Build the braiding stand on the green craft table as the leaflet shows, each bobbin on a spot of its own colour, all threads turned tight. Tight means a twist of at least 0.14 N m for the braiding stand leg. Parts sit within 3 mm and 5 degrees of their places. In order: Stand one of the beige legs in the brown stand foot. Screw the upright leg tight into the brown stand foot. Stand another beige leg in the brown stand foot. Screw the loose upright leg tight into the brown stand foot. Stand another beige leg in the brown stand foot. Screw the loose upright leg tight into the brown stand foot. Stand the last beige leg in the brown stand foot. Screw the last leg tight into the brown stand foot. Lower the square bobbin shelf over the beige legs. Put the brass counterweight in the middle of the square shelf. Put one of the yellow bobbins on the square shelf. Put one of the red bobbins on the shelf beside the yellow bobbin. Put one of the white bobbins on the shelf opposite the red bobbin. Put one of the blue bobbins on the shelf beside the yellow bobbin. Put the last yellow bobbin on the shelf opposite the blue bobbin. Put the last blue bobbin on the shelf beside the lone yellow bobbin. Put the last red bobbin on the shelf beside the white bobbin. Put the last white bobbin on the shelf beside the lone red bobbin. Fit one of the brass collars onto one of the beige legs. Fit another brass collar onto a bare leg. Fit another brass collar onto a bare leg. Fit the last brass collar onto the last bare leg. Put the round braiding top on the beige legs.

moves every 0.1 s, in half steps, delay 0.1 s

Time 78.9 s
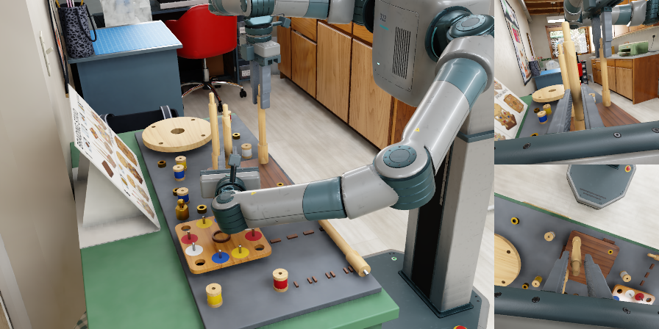C528 R503634579499600500557501418031e482579660 L482647540494500600600500506019e567624463

R501498504502354499469e499516496
R501498502500394500500
R501498502500446500500
R503498500500520500500
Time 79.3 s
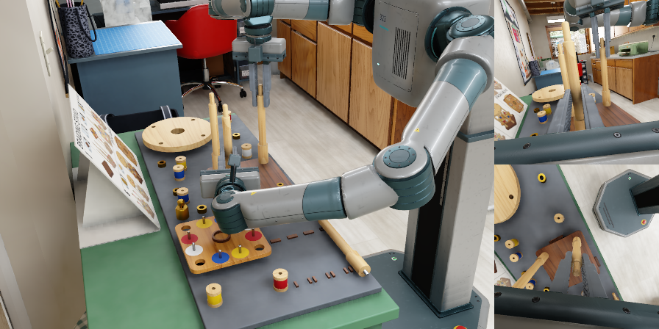C528 R503635579500600500597500475019e482582660 L482647540495500600600500505019e567624463

R503498500500582500500
R501498502498626501500
R501498502498644501500
R501498502498650501500
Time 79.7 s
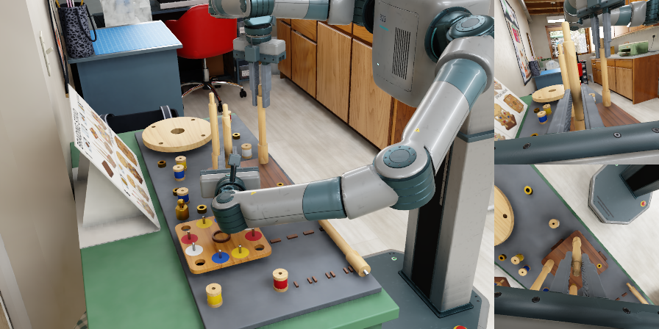C528 R503635579500600500579500439019e482581660 L482647540495500600600500505019e567624463

R501498502498652501500e502478503
R501498502498654501500
R501498502500654503500
R501498502500654503500
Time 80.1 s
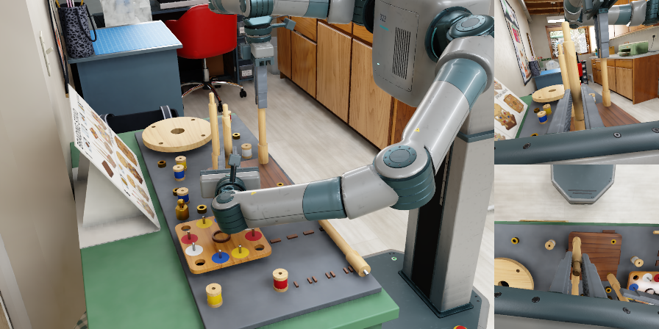C528 R503635579500600500509500400019e482578660 L482647540495500600600500505019e567624463

R501498502500654503500
R501498502500654503500e503478500
R502498503500654503500
R502498503498654501500e506470501
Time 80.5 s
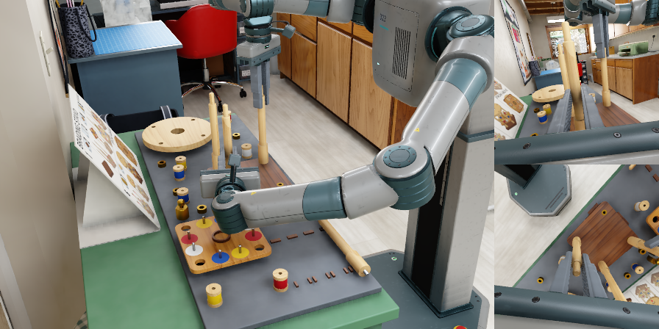C528 R503635579500600500440500420019e482575661 L482647540495500600600500505019e567624463

R502498503498654501500
R502498503498654501500
R502498503500654500500
R502498503498654501500
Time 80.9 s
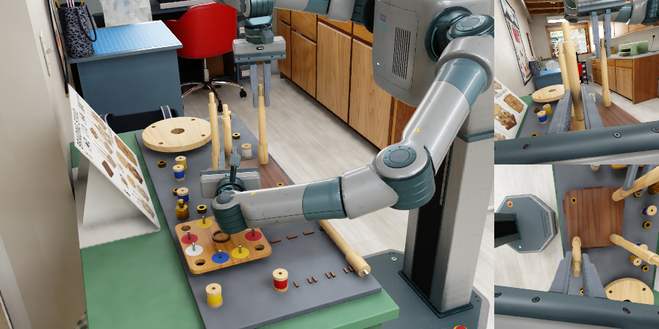C528 R503635579500600500400500491019e483570661 L482647540495500600600500505019e567624463

R502498503498654501500e508470497
R502498503500654503500
R502498503501654502500
R502498503501654502500
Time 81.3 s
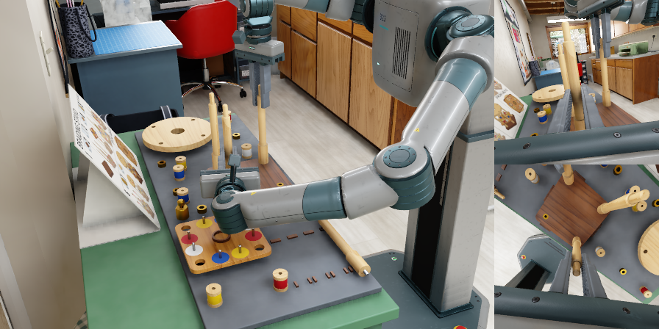C528 R503635579500600500426500568019e484566662 L482647540495500600600500505019e567624463

R502498503500654503500
R504498502500654503500
R504498502500654503500e509466495
R504498502500654500500
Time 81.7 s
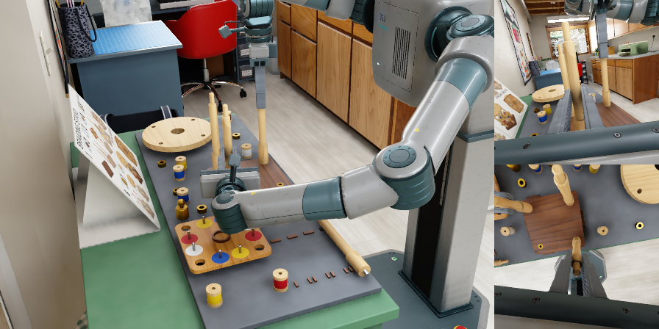C528 R503635579500600500511500599019e485561662 L482647540495500600600500505019e567624463

R504498502500646500500
R503498500500608500500
hold
hold
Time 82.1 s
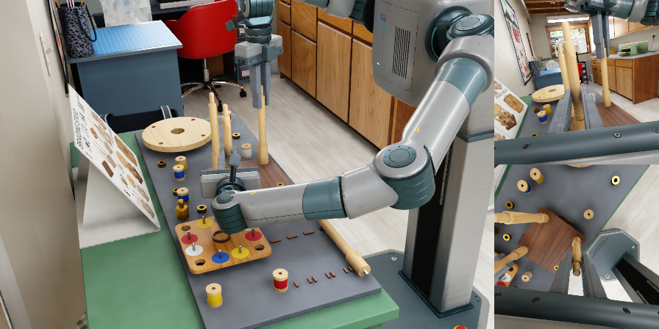C528 R503635579500600500574500567019e487556662 L482647540495500600600500505019e567624463

hold
hold
hold
R504498502500502500512
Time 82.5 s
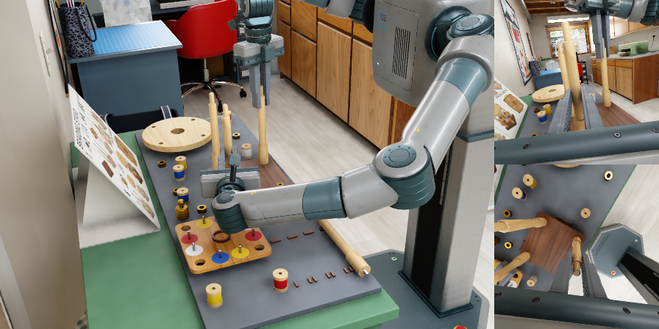C528 R503635579500600500579500562019e487555661 L482647540495500600600500505019e567624463

R504498502500494500500
R503498500500456500500
R503498500500410500500
R501500502500374500500e490532500
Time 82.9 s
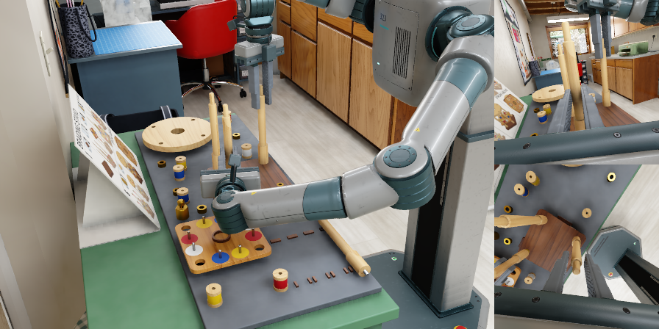C528 R503635579500600500571500570031e487556661 L482647540494500600600500506019e567624463

R501500502500356500500
R501498504500348500500
R502498503500346500500
R502498503500346500500e491532502
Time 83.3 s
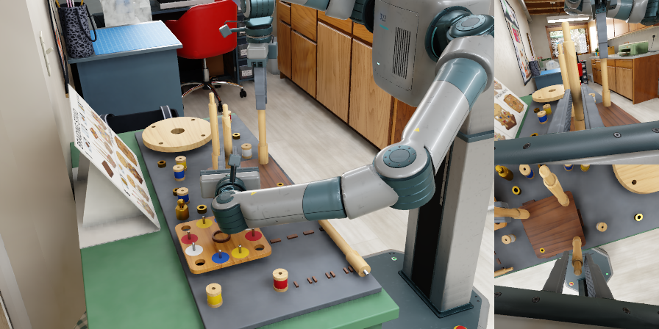C528 R503635579500600500503500600031e485561661 L482647540495500600600500505019e567624463

R501498502500346500500
R501498502500346500500
R501498502500346500500
R502500503500346500500
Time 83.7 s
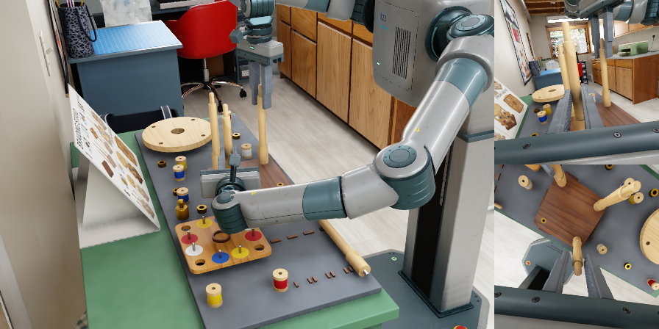C528 R503635579500600500428500569031e484565661 L482647540495500600600500505019e567624463

R502498503500346500500e494528499
R502500503500348500500
R501498502500348500500
R501500502500346500500
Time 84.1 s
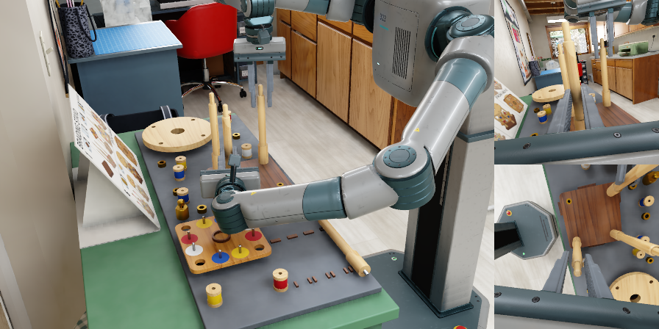C528 R503635579500600500400500493031e483570661 L482647540495500600600500505019e567624463

R501498502500346500500e496524495
R501498502500346500500
R502498503500346500500
R502498503500346500500
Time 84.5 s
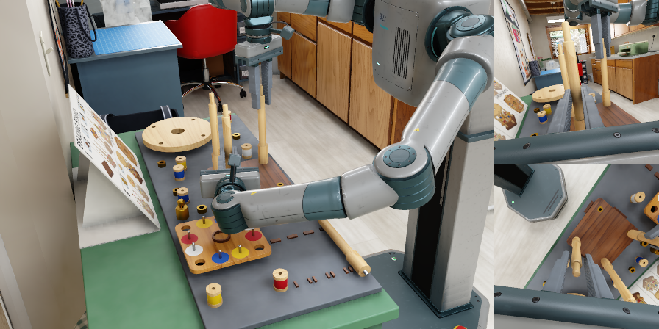C528 R503635579500600500438500421031e482574661 L482647540494500600600500506019e567624463

R502498503500346500500
R501498502500346500500
R501500502501346502500e498520494
R501500502501346502500
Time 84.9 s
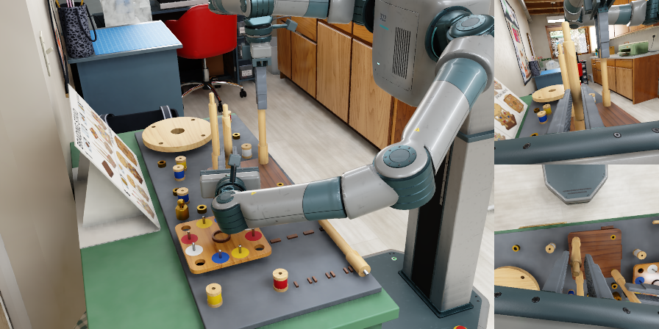C528 R503635579500600500517500402031e482578660 L482647540494500600600500506019e567624463

R502500503501346502500
R502498503500346500500
R502498503500354500469
R500498503500394500500
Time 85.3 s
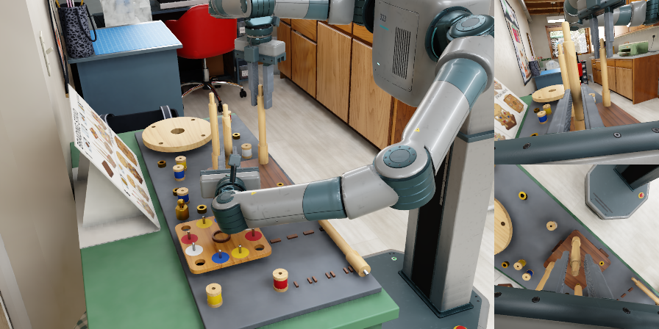C528 R503635579500600500585500447031e482581660 L482647540495500600600500505019e567624463

R501498502500448500500
R503498500500522500500e500496500
R504498502500582500500
R504498502500624500500
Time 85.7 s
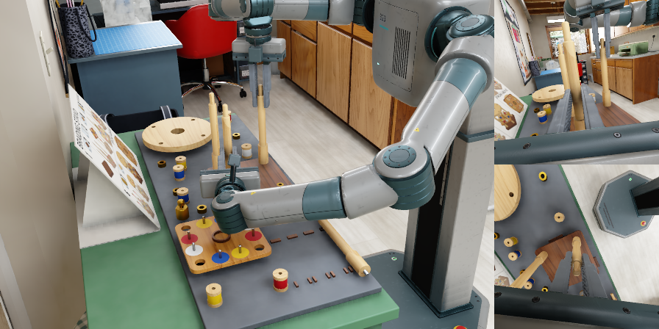C528 R503635579500600500596500473019e481583659 L482647540495500600600500505019e567624463

R504498502500644500500
R504498502500652500500e501482504
R504498502500654500500
R504498502500654500500
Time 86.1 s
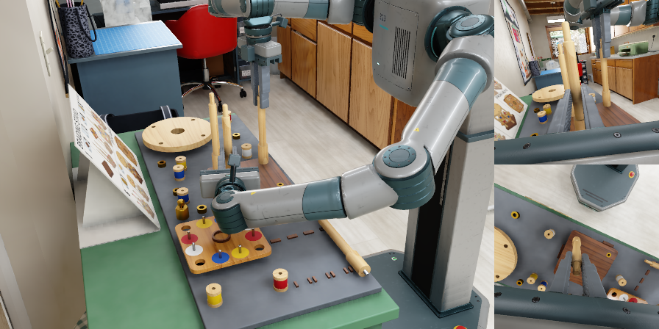C528 R503635579500600500547500412019e482580660 L482647540495500600600500505019e567624463

R504498502500654500500e502478503
R504498502500656500500
R504498502500656500500
R503498500500656500500
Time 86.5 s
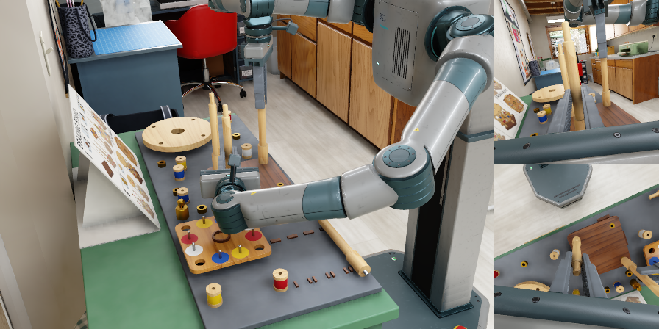C528 R503635579500600500467500406019e482576661 L482647540495500600600500505019e567624463

R503498500500654500500e502478503
R503498500500654500500
R504498502500656500500
R504498502500654500500
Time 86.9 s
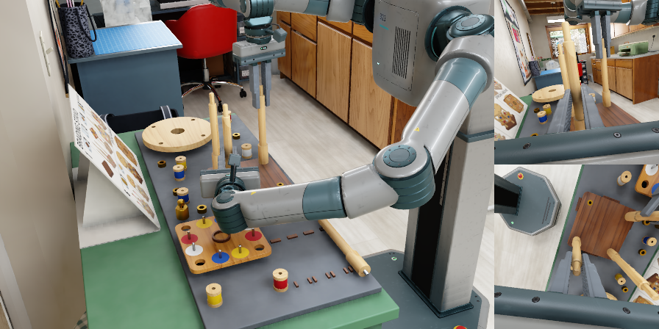C528 R503635579500600500408500462019e483573661 L482647540495500600600500505019e567624463

R503498500500654500500e506472501
R503498500500654500500
R503498500500654500500
R503498500498654501500
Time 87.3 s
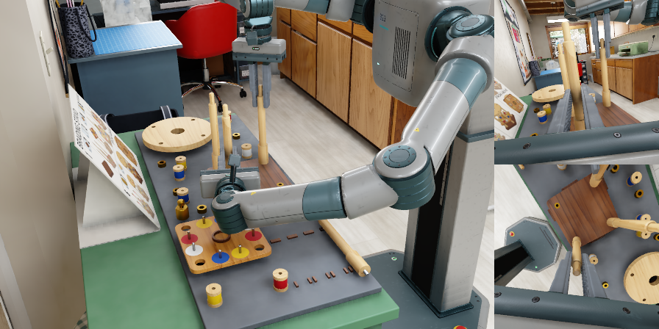C528 R503635579500600500410500543019e483568661 L482647540495500600600500505019e567624463

R503498500500652500500
R503498500500644500500
R503498500500634500500e506474501
R503498500500620500500
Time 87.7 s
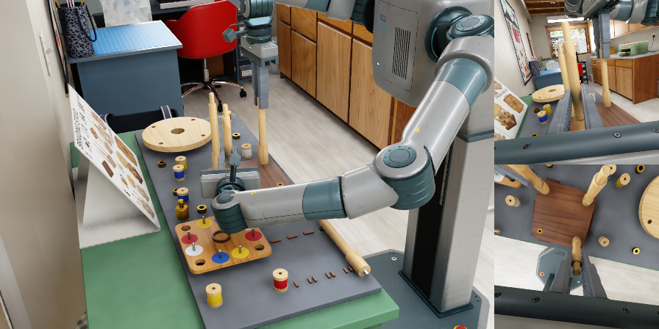C528 R503635579500600500469500595019e484565662 L482647540495500600600500505019e567624463

R503498500498604501500
R503498500498584501500
R503498500500564500500
R503498500500542500500
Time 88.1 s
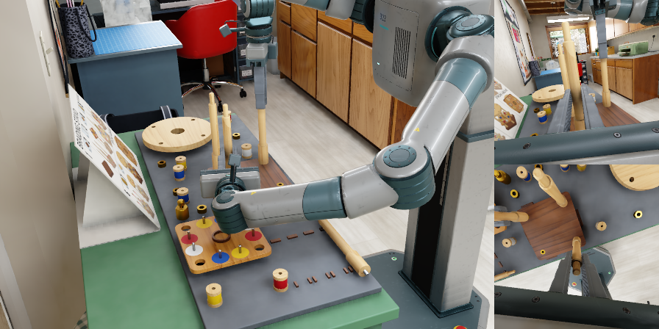C528 R503635579500600500522500597019e485561662 L482647540495500600600500505019e567624463

R501498502
hold
hold
hold
